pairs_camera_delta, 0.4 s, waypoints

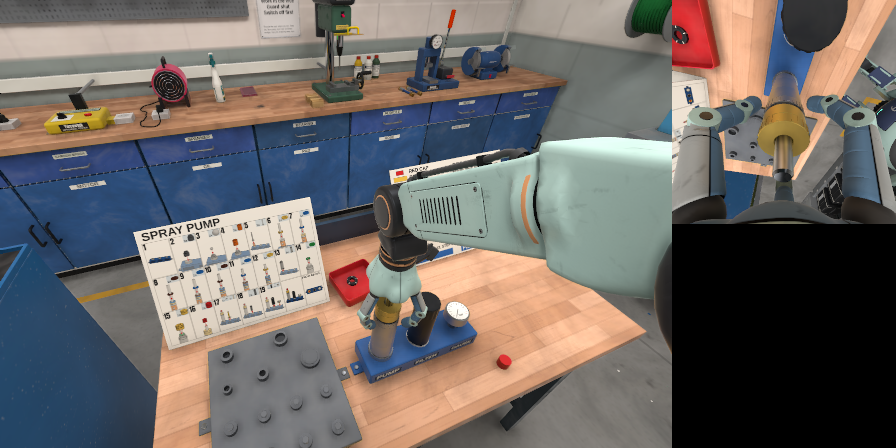R 98 172 579, 0 77 63, 7 63 -77, 59, tips 0 -37 147, 33 19 147, -32 19 146. Base. Camera 669, 0 -78 -62

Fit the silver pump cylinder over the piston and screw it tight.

position x=+0 y=+0 z=-1 rotation rx=-0.1 ry=+0.1 rz=+0.1 grip=-11 thumb thumb_x=+0 thumb_y=+6 thumb_z=+0 index index_x=-5 index_y=-3 index_z=+0 middle middle_x=+4 middle_y=-3 middle_z=+0 | base forward=+1 left=+0 turn_left=+0.0
